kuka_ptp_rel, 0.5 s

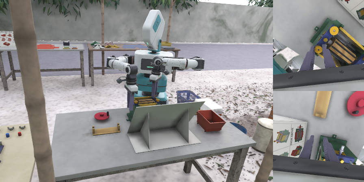R joints 100 16 -93 53 -83 95 103, 600 -139 157, 0 0 -100, -91 -42 0, 32. L joints 106 18 -90 101 105 -91 -29, 393 20 170, 0 0 -100, 92 -39 0, 25. Torso joints 291. Base. Camera 1764 -42 748, -93 -5 -37, -7 100 5

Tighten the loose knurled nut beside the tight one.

R: PTP_REL {A1 0.09, A2 -0.03, A3 0.03, A4 -0.04, A5 0.03, A6 0.10, A7 0.00}
R: GRIP(31.0)
L: PTP_REL {A1 -3.93, A2 0.23, A3 4.55, A4 0.26, A5 -2.93, A6 -3.52, A7 -63.12}
L: GRIP(0.0)
SET_torso({t1 -0.9})
